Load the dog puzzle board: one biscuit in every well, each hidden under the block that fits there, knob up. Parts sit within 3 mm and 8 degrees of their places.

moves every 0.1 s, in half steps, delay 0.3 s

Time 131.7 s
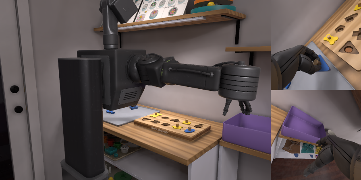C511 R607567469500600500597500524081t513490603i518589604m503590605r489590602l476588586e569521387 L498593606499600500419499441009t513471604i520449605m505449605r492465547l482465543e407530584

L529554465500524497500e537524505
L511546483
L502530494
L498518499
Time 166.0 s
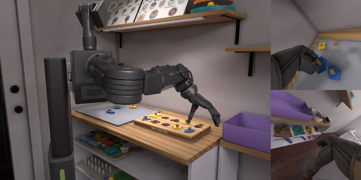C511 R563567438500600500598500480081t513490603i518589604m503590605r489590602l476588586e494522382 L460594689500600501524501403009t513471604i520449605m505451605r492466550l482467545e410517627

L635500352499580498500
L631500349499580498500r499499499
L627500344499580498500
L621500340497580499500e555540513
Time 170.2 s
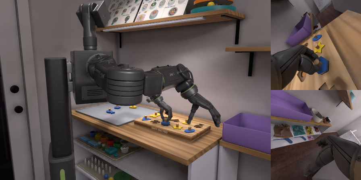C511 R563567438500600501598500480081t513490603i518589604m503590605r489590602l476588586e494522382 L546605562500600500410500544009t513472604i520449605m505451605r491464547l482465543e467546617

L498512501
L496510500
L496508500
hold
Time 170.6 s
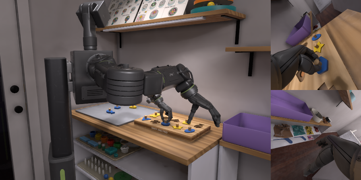C511 R563567438500600501598500480081t513490603i518589604m503590605r489590602l476588586e494522382 L546607562499600500410500544009t513472604i520448605m505451605r491464547l482465543e467547617

hold
hold
hold
Lt500496499i500504499
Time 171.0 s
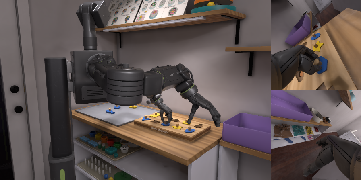C511 R563567438500600501598500480081t513490603i518589604m503590605r489590602l476588586e494522382 L546608562500600500410500544009t513471604i520448606m506451605r491464547l482465543e467548616

Lt500499500i500501500m500501500
Lt500501500i500499500m500499500
Lt500501500i500498500m500498500
Lt500502500i500498500m500497500
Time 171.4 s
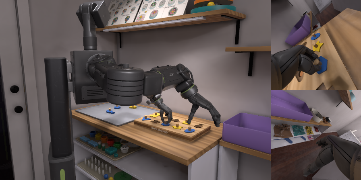C511 R563567438500600501598500480081t513490603i518589604m503590605r489590602l476588586e494522382 L546608562500600500410500544009t513472604i520448605m505451605r491464547l482465543e467548616

Lt500502500i500497500m500497500
Lt500503500i500497500m500497500
Lm500496500r500501502l500500501
Lt500502500r500501503l500501503
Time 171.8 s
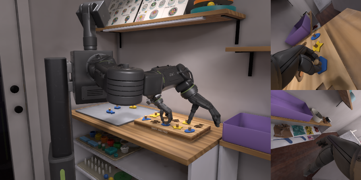C511 R563567438500600501598500480081t513490603i518589604m503590605r489590602l476588586e494522382 L546608562499600500410500544014t513474604i520446606m506448605r491464547l482465543e467548616

Lr500502505l501502504
L498496501t500503500i500498500m500497500r500500503l501501504
L498480501t500505500i500496500m500496500r500499503l500500503
L496462506500498500500m500496500r500500502l500500502
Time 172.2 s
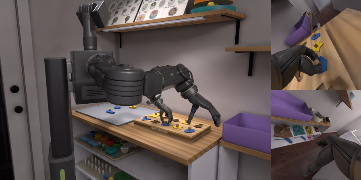C511 R563567438500600501598500480081t513490603i518589604m503590605r489590602l476588586e494522382 L546608562499600500410500544020t512476604i520444606m506444605r491465549l482466545e467548616

L484448530499488498500
L471446563499474498500l500500501
L455460604500458500500r500500501l500500501
L442478635500444500500r500500501e404468545
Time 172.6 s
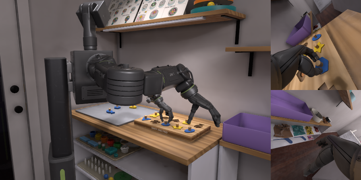C511 R563567438500600501598500480081t513490603i518589604m503590605r489590602l476588586e494522382 L546605562499600500410500544028t512481604i520440606m506440605r491465553l482467548e467547617

L433492660500434500500e390466542
L424498672500428500500r500501501l501500501e386458537
L423498679500424500500
L422500682501424502500
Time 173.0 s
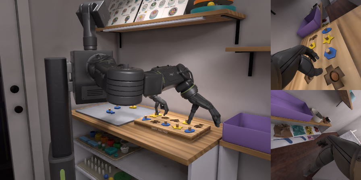C511 R563567438500600501598500480081t513490603i518589604m503590605r489590602l476588586e493522382 L539599579500600500402500521029t512481604i520440606m506440605r491465554l482467549e456542623

L422500682503424501500
L422500682503424501500
L422500682503424501500
L424498681502422499500
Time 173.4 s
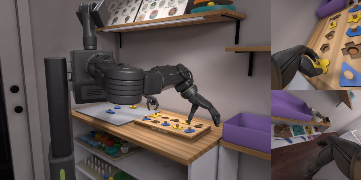C511 R563567438500600501598500480081t513490603i518589604m503590605r489590602l476588586e494522382 L527599608500600499402500479029t512481604i520440606m506440605r492466555l482467550e438535628

L422498682502422499500
L422498682502422499500
L422498682500424500500
L425498679500424500500
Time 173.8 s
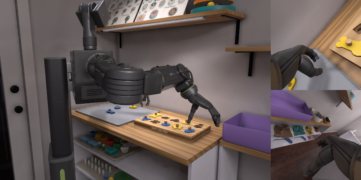C511 R563567438500600501598500480081t513490603i518589604m503590605r489590602l476588586e494522382 L515599637500600500420500440029t512481604i520440606m506440605r492466555l482467550e426530629

L426500672501428502500
L432504659503432501500
L443516633503444501500e537520500
L455530602503456501500e540524499
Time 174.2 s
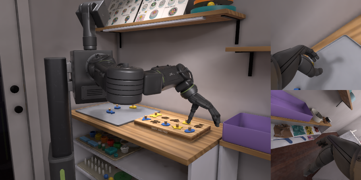C511 R563567438500600501598500480081t513490603i518589604m503590605r489590602l476588586e494522382 L503599667500600499452499412029t512481604i520440606m506440605r492466555l482467550e422527629

L471540563502472499500e539524500
L485542532503484501500
L496532510
hold
